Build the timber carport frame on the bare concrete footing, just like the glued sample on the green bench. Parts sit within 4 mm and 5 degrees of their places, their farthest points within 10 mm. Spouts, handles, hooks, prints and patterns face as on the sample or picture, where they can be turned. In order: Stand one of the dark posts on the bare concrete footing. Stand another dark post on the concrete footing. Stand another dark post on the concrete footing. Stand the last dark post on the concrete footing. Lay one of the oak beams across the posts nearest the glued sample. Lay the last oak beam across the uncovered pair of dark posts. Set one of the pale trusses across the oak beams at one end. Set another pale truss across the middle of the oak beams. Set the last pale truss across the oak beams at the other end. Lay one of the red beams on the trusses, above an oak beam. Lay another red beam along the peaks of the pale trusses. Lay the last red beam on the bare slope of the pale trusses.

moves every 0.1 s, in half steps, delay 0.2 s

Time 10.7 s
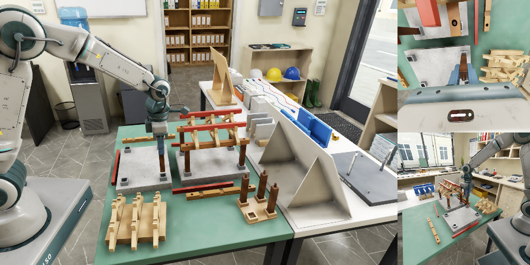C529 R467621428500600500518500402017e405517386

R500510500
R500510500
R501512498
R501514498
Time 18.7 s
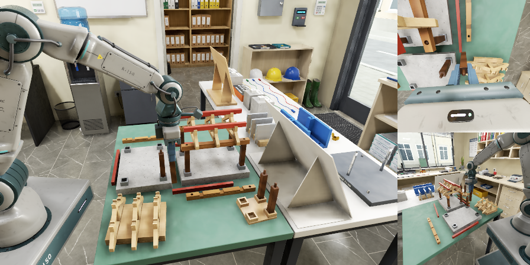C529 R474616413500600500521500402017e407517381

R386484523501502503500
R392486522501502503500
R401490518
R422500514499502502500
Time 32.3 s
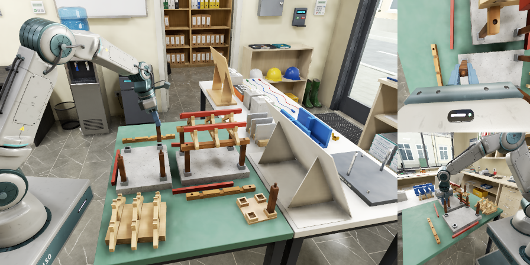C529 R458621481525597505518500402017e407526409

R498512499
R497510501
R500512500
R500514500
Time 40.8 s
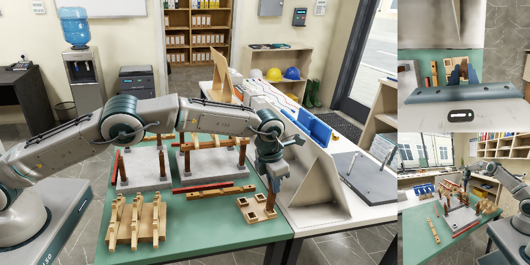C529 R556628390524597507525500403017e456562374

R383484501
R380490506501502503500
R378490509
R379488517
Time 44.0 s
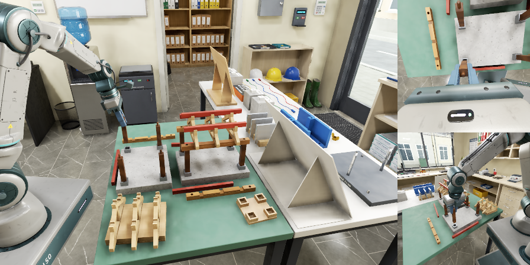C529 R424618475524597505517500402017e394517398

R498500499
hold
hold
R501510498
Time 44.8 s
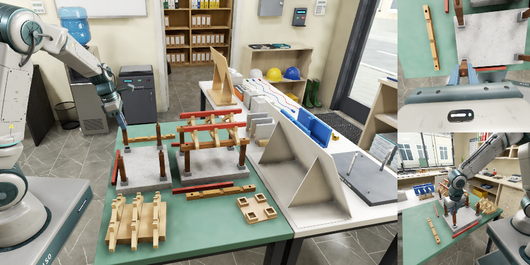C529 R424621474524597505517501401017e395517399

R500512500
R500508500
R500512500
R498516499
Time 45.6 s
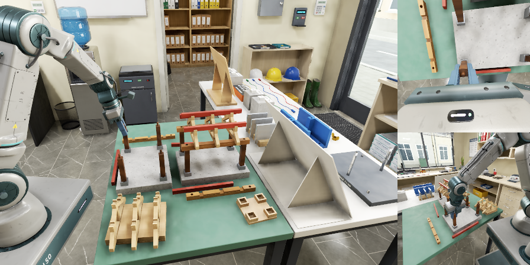C529 R424628475525597505517501401017e397519403

hold
hold
R501502498500500500525
hold
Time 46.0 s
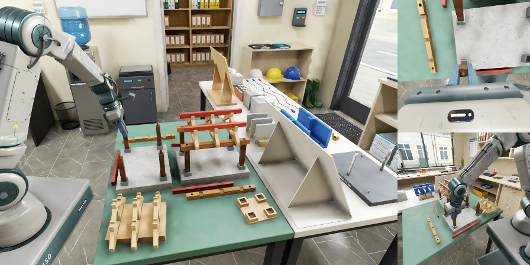C529 R424630475525597505517500402017e397519404

R498502499
R498500499
hold
hold
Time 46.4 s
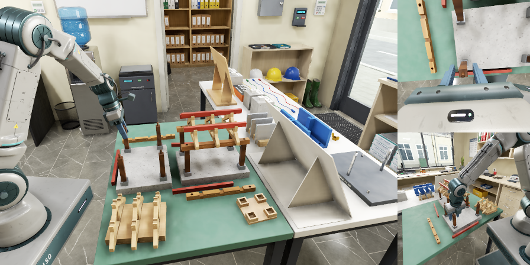C529 R424630474525597505517500402042e397519404

R502488501
R508478502499500502500
R525482508500500504500e520504493
R546496516500500507500
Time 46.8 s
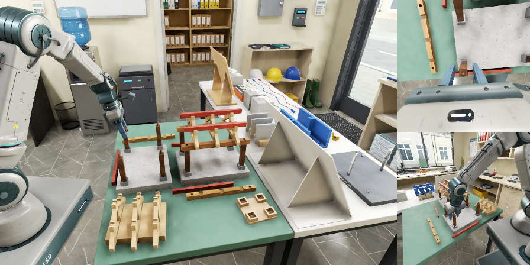C529 R424628475525597505517500402042e397519403

R565514532498500511500
R574526548497500512500
R564534565496500514500
R543536577497500517500
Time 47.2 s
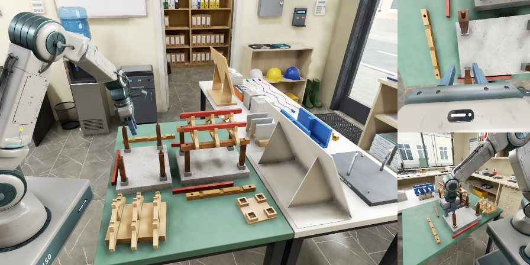C529 R435629480518598504517501402042e404523405

R515540588498500515500
R492544593498500515500
R477544582498500511500
R474542564499500509500
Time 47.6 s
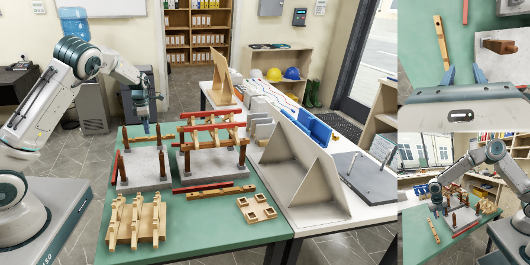C529 R442637497506600501517500401042e418538418

R479538539
R489532522501500503500
R495524509
R496518502
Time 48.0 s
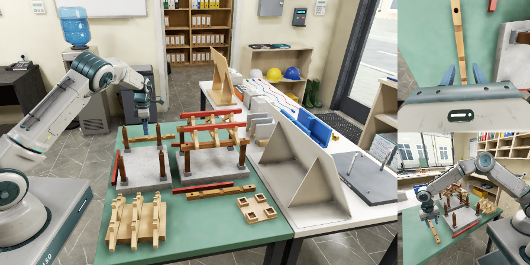C529 R438646509500600500517500401042e421551430

hold
R501502498
hold
hold
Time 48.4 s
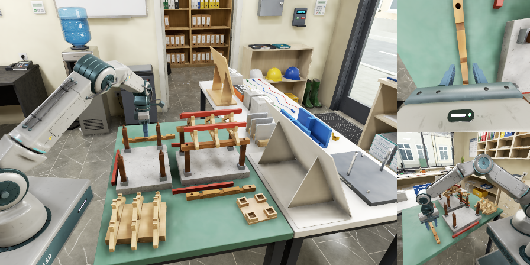C529 R437649510500600500517500401042e421553432

R500508500
R502516501500498500500
R502524501
R500528500e511516504
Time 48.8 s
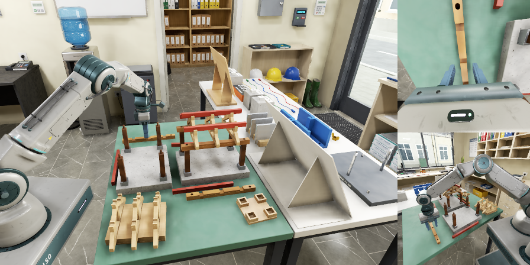C529 R437650510500600500517500401042e421553432

R501526498
R501520498
R500514500
hold
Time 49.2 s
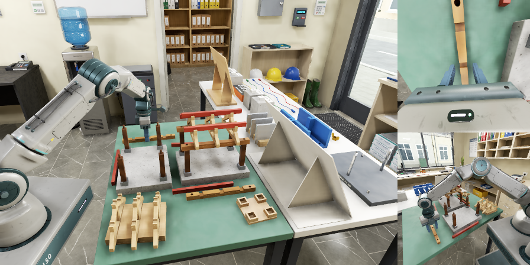C529 R438655510500600500518500402042e423556433

hold
R501500498500500500460
R498500499500500500460
R498500499500500500467
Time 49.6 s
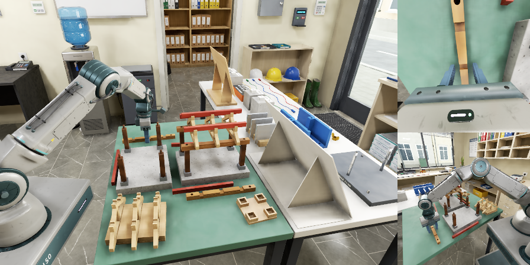C529 R438657510500600500518500402042e423557434

hold
hold
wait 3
R500486500
R503470499
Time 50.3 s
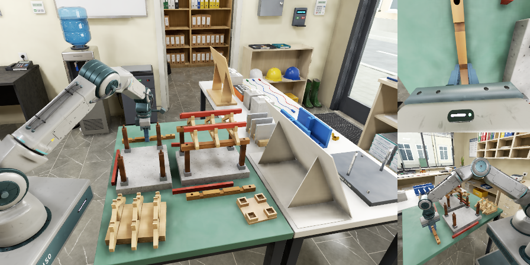C529 R438657510500600500518500402017e423557434

R504448498500498500500
R508430495500496500500
R514414492500490500500
R523408485500484500500
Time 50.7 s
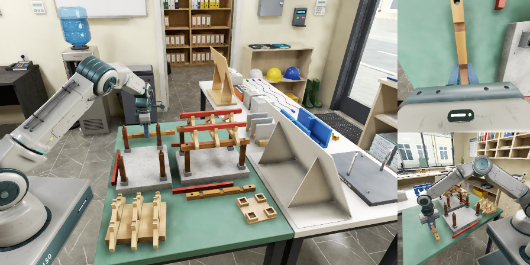C529 R438649510500600500519500402017e422555432

R534406478500478500500
R545408471500470500500
R555412458500458500500
R562420446500450500500
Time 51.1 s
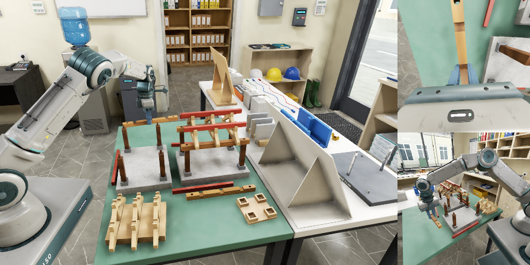C529 R444629506500600501532501405017e422547426

R560430438500444500500e526480444
R555442435500442500500
R546454430500442500500
R538460425498442499500
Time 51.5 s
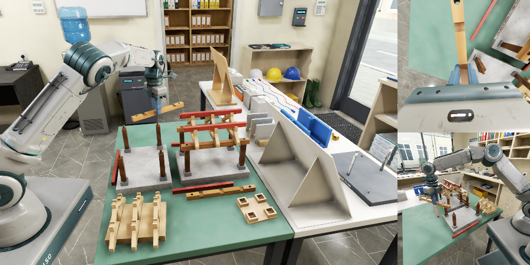C529 R457613494500600501566501425017e426541414

R529468420498440499500
R523474418500440500500
R511478414500440500500
R504484411500442500500
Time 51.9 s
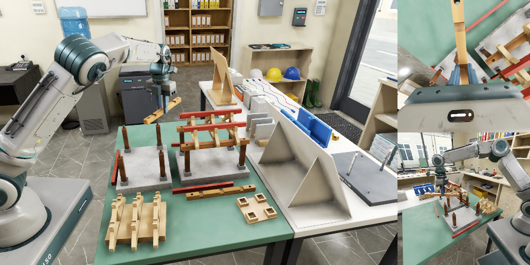C529 R464605478500600500592500460017e428535400

R495496414499446502500e488474426
R491508420499452502500e489480433
R492522439500462500500
R491532460500476500500
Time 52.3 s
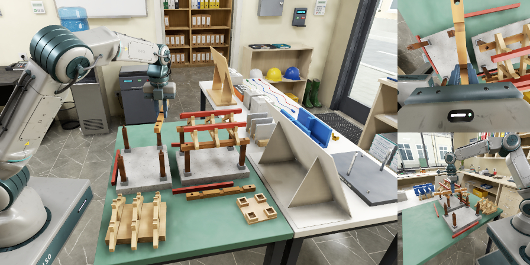C529 R464603459499600500600501501017e426528384

R496534479500488500500
R498530492500494500500
R499522497
R498516499
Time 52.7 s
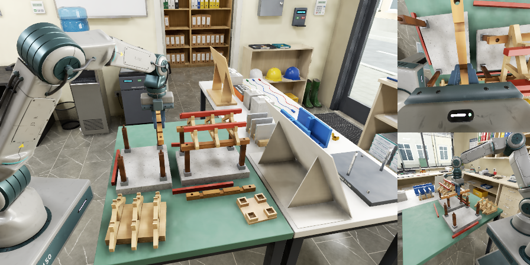C529 R463610451500600500598500518017e425527376

R500512500
R500508500
hold
hold
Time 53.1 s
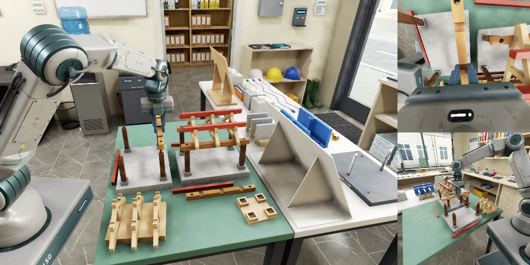C529 R463613451500600500598500518017e426527377

hold
R499504502
R497510501498500499500
R497514501
R497514501
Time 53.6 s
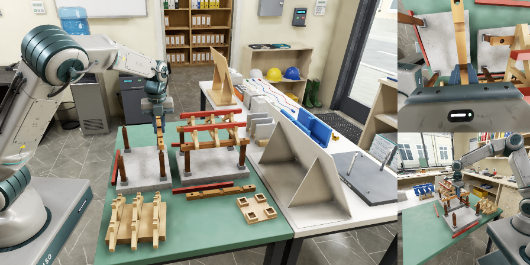C529 R463614451500600500598500518017e426528377

R498512499
R500508500
R500508500
R500510500
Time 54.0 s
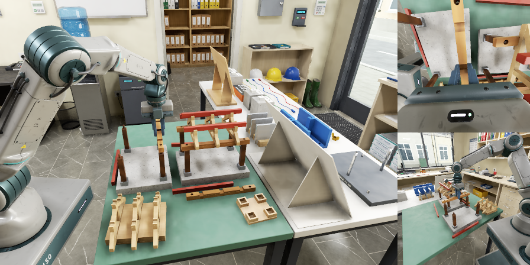C529 R462617451500600500598500518017e427528378

R500512500
R500516500
R500516500
R500512500
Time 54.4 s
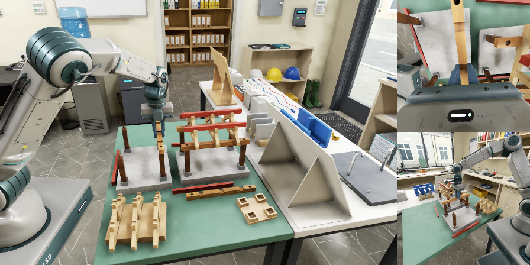C529 R462619452500600500598500518017e428529378

hold
hold
hold
R500502500500500500527
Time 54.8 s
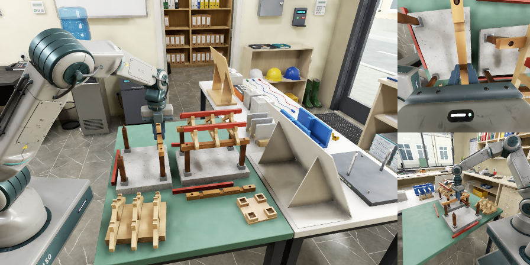C529 R463621452500600500598500518017e428529378

hold
hold
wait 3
R499482497
R500464493500502500500
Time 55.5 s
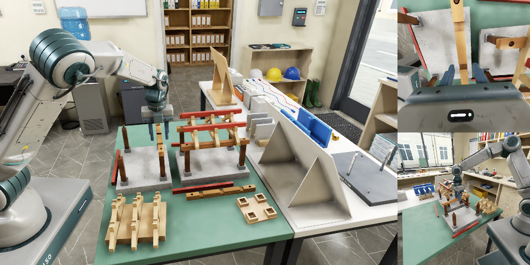C529 R463621452500600500598500518044e428529378

R502454480500510500500
R506456462500518500500
R514464434500532500500
R519476409500546500500e455470455
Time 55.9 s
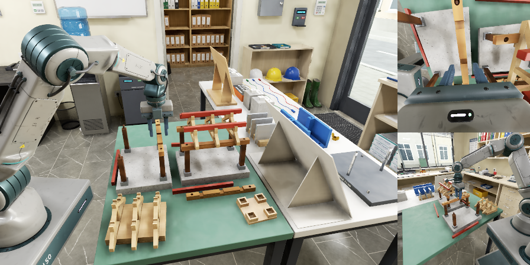C529 R463615450500600500599500515044e425527377

R530490402500554500500
R540502405499558502500
R550512416499560502500
R557518427500560500500
